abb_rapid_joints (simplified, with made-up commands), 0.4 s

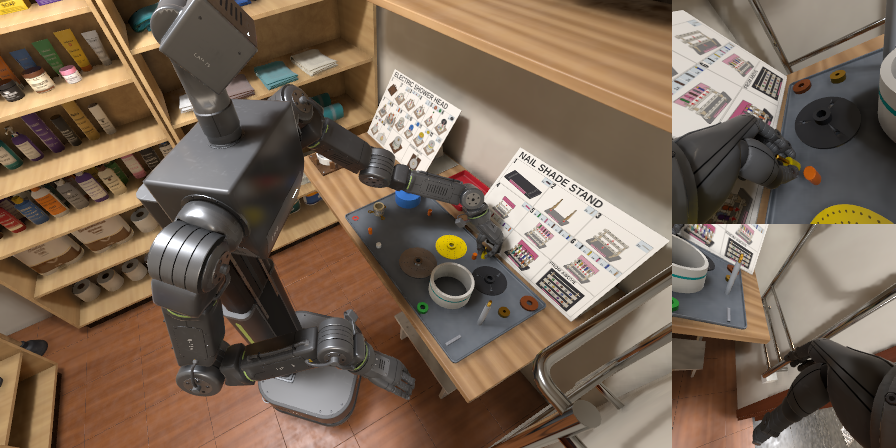R joints -17 18 -9 131 3 -75 19, 381 -199 138, 0 0 -100, 100 0 0, 81, tips 13 -10 103, 18 89 104, 3 90 105, -11 90 102, -24 88 86. L joints 35 19 -15 40 56 -45 -36, 613 269 28, -5 -17 -98, -95 30 0, 7, tips 13 -27 105, 20 -47 105, 6 -48 106, -8 -33 52, -18 -33 46. Torso joints 931. Base. Camera 415 -419 925, -26 60 -75, 96 27 -11
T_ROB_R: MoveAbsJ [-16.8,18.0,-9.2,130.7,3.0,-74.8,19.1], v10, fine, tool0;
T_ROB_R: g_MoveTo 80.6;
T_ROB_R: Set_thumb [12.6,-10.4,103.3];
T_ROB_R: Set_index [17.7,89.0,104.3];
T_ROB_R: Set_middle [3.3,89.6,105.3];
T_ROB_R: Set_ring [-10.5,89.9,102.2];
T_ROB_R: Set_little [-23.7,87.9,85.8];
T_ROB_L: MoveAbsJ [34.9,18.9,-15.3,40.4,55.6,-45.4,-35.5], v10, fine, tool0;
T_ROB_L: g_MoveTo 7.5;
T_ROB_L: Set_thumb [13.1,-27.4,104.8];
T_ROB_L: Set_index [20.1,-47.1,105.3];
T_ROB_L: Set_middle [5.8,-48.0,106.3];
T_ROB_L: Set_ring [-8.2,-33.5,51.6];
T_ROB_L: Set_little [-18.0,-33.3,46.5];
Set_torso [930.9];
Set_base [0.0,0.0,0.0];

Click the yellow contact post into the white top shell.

T_ROB_R: MoveAbsJ [-16.9,17.9,-9.2,130.8,2.9,-74.8,19.1], v10, fine, tool0;
T_ROB_R: Set_thumb [12.5,-10.3,103.3];
T_ROB_L: MoveAbsJ [22.8,28.2,-12.3,64.8,53.3,-52.7,-22.0], v300, fine, tool0;
T_ROB_L: g_MoveTo 0.0;
T_ROB_L: Set_thumb [13.2,-35.1,102.9];
T_ROB_L: Set_index [19.4,-44.1,104.2];
T_ROB_L: Set_middle [5.5,-43.3,104.5];
T_ROB_L: Set_ring [-8.2,-34.5,50.8];
T_ROB_L: Set_little [-18.0,-34.3,45.7];
Set_base [0.0,0.2,0.0];
